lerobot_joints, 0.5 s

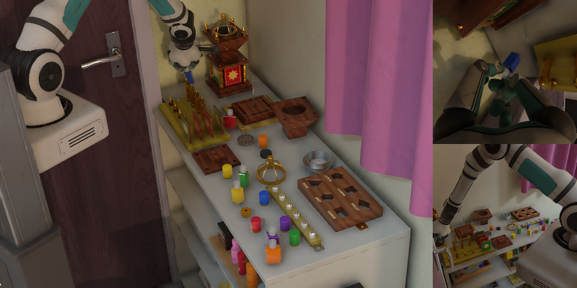R joints -11 51 94 65 21 147, 702 212 104, 34 40 -85, -92 31 -23, 14, tips 0 -14 146, -21 7 88, -10 -13 112, -7 13 147, -39 -13 146. Torso joints 766. Base. Camera -594 -1286 1115, 57 61 -55, 69 -72 -8
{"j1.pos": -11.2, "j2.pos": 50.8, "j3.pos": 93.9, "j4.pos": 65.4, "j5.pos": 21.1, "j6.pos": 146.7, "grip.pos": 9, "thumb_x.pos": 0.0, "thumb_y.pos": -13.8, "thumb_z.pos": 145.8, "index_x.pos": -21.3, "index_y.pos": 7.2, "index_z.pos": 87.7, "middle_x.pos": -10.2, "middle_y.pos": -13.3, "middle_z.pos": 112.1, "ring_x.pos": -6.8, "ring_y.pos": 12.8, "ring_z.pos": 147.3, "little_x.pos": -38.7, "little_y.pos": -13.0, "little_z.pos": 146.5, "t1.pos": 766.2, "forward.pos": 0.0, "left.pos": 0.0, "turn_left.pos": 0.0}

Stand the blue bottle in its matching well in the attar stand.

{"j1.pos": 1.7, "j2.pos": 50.1, "j3.pos": 88.2, "j4.pos": 42.8, "j5.pos": 45.4, "j6.pos": 127.6, "grip.pos": 0, "thumb_x.pos": 0.0, "thumb_y.pos": -7.8, "thumb_z.pos": 142.8, "index_x.pos": -20.1, "index_y.pos": 6.6, "index_z.pos": 93.4, "middle_x.pos": -11.5, "middle_y.pos": -16.4, "middle_z.pos": 104.8, "ring_x.pos": -3.8, "ring_y.pos": 3.8, "ring_z.pos": 142.7, "little_x.pos": -38.6, "little_y.pos": -13.0, "little_z.pos": 146.4, "t1.pos": 766.1, "forward.pos": 0.0, "left.pos": 0.0, "turn_left.pos": 0.0}
